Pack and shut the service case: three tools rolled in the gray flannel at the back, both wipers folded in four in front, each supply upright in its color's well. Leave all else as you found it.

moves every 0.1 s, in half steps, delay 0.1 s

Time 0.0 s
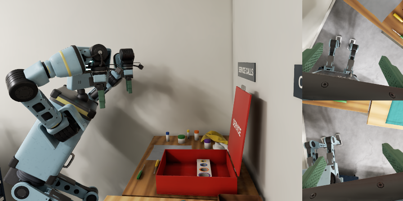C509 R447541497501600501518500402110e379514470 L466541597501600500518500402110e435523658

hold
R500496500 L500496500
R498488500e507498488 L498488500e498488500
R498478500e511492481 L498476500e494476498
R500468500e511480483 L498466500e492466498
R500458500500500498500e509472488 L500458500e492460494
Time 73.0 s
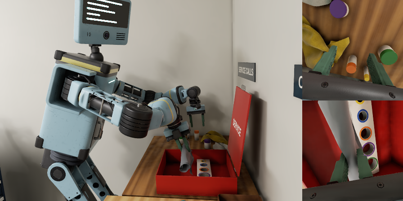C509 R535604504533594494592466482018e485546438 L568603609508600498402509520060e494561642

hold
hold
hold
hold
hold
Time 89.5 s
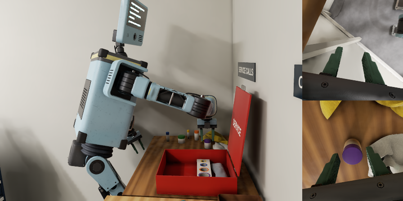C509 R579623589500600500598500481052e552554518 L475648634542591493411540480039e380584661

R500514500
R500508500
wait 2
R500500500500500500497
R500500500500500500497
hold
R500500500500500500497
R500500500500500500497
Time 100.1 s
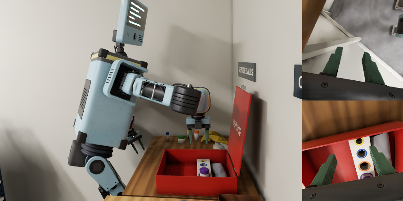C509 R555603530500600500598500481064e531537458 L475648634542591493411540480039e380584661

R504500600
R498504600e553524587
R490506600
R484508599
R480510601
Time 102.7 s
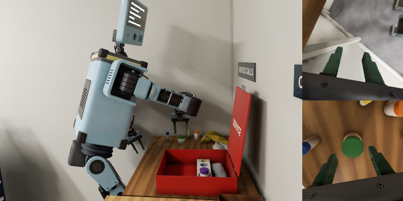C509 R543617618500600500598500481061e547557542 L475648634542591493411540480039e380584661

R502526504
R500528504
R502526502500500500497
R502520500
R500514500
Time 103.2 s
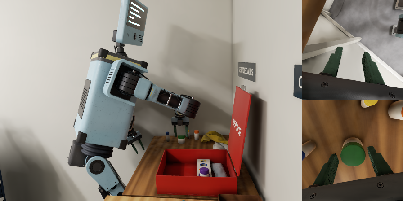C509 R544624619500600500598500481058e545560543 L475648634542591493411540480039e380584661

hold
R500502500
hold
hold
R500500500502500500497
hold
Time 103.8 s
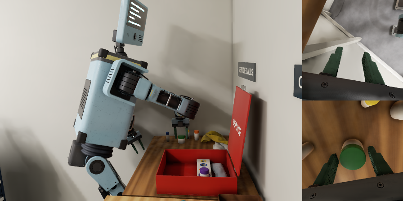C509 R544626619500600500598500481058e545561543 L475648634542591493411540480039e380584661

R500500500500500500497
hold
R500500500500500500497
hold
R500500500500500500497
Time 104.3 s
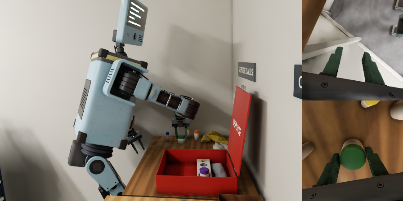C509 R544626619500600500598500481049e545561543 L475648634542591493411540480039e380584661

hold
R500500500500500500497
hold
R500500500500500500497
R500500500500500500497
R500500500500500500497
R500500500500500500497
R500500500500500500497
R500500500500500500497
R500500500500500500497
R500496500500500500497e504490500
R500490498500500500497
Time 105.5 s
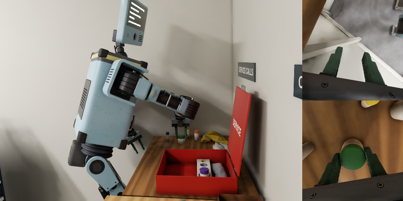C509 R544626619500600500598500481045e545561543 L475648634542591493411540480039e380584661

R500478496500500500497
R500466492500500500497
R505452482500500500497
R512444469500500500497
R517442453500500500497
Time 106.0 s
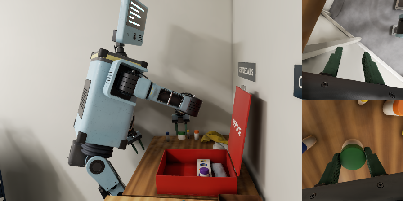C509 R545617617501600501598500481045e547557541 L475648634542591493411540480039e380584661

R521444443
R522452431
R522462421
R521474413e513480417
R519484407498500502500e507482410
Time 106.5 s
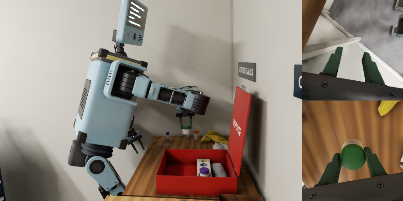C509 R550604599501600501598499481045e553551524 L475649634542590493411540480039e380584661

R519488403e499484406
R521488403
R519490403500500500497
R517490403500500500497
R519490403
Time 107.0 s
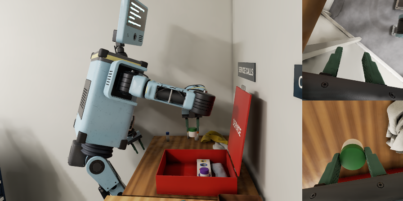C509 R556601573500600501598500481045e552547498 L475648634542591493411540480039e380584661

R519490403498500500500
R515490403
R511492402
R503494404e451470415
R493498403e444466419
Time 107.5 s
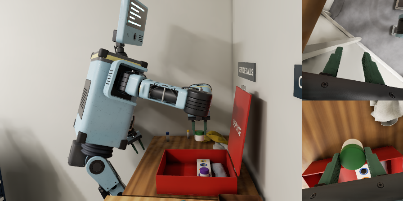C509 R560598546501600500598500481045e543541474 L475648634542590493411540480039e380584661

R485500403
R483502403
R483502401
R483500401
R483500403
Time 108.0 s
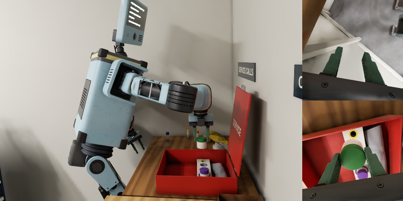C509 R556599519501600500598499481045e525532453 L475649634542591493411540480039e380584661

R483502403
R483502403
R483502403
R483502405
R485508407e431468480
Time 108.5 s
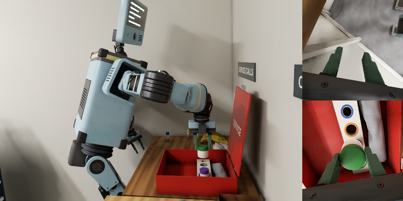C509 R551599493501600500598499481045e504521440 L475648634542591493411540480039e380584661

R489518417
R490534433500500500497
R493544452500500502497
R496548470500500500497
R499546484
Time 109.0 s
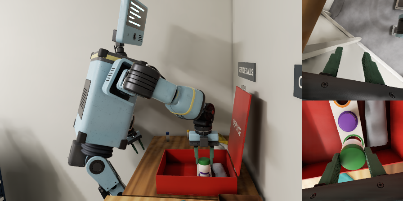C509 R549607475500600500598500481045e492515437 L475648634542591493411540480039e380584661

R500542494500500500497
R500532500
R500520502
R500512500
R500504500
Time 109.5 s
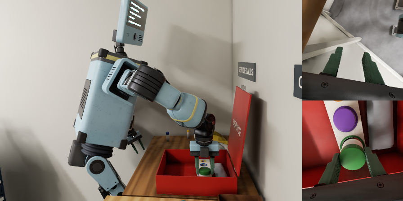C509 R549616473500600500598500481045e496517438 L475648634542591493411540480039e380584661

hold
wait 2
R500502500
R500506500
R500508500
R500506500
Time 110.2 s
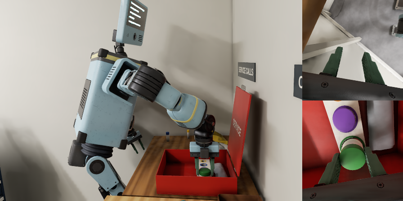C509 R548617473500600500598500481045e496517438 L475648634542591493411540480039e380584661

R500506500
R498506500
R498506500
R500506500
hold
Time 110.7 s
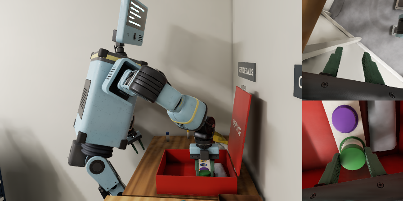C509 R548618473500600500598500481045e497518438 L475648634542591493411540480039e380584661

R500502500
hold
hold
R500504500
R500508500
R500514500
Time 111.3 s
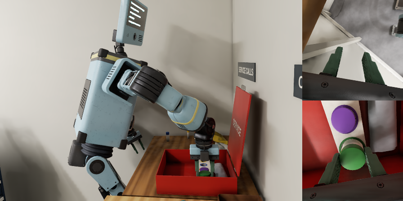C509 R548619473500600500598500481045e498518438 L475648634542591493411540480039e380584661

R500518500
R500516500500500500497
R500512502500500500497
hold
R500502500
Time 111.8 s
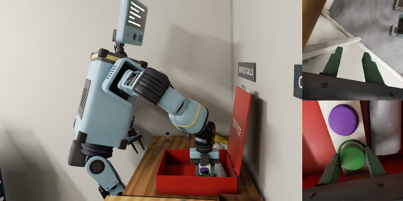C509 R548623473500600500598500481045e500520439 L475648634542591493411540480039e380584661

hold
hold
hold
R500500500500500500497
R500500500500500500497
R500500500500500500497
R500500500500500500497
R500500500500500500513
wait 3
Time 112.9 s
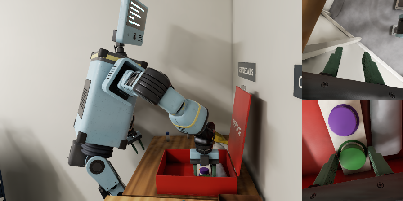C509 R548624473500600500598500481058e500520439 L475648634542591493411540480039e380584661

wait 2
R500492500
R500482500
R500466502
R500454504
R499444516
R500440532e484498497
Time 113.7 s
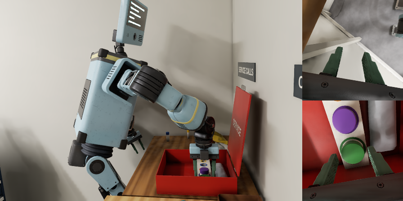C509 R548617473500600500598500481058e497517438 L475648634542591493411540480039e380584661

R501446552
R502456570
R507472587
R511488595500500500497
R513496599
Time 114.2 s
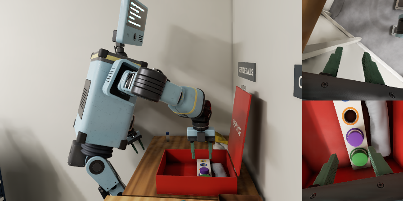C509 R549604489500600500598500481058e499519439 L475648634542590493411540480039e380585661

R512498601
R512498603
R514498601500500500497
R514498601e581540559
R514498601e578536566
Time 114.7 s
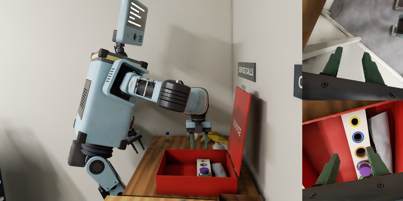C509 R552603517500600500598500481052e520531449 L475648634542591493411540480039e380585661

R512496601e576534574
R512498601e570534580
R514500603e565530586
R516500603500500500497
R516502601500500500500
